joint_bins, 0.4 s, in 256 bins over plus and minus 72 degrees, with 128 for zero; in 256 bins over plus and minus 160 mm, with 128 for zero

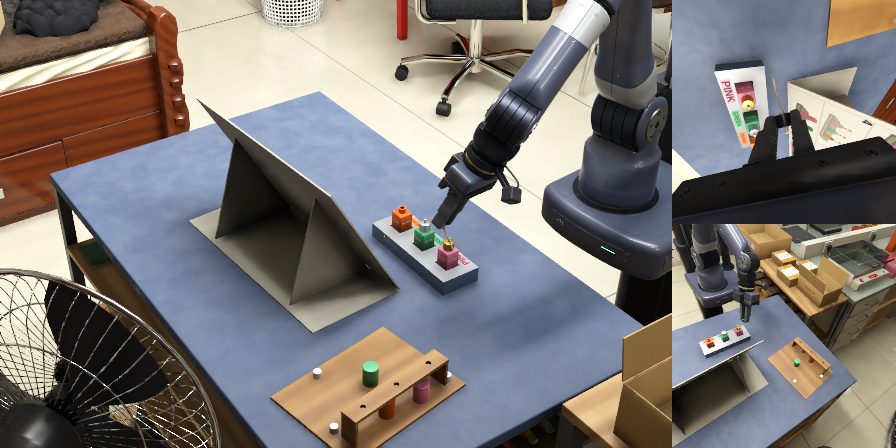R joints -6 22 103 -30 44 -74, 490 -32 157, 28 -32 -90, 95 22 22, 19. Torso joints 432. Base. Camera 1508 997 1150, -50 -65 -57, -79 61 -1

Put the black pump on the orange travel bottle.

132 127 141 85 126 148 0 128 128 128 128
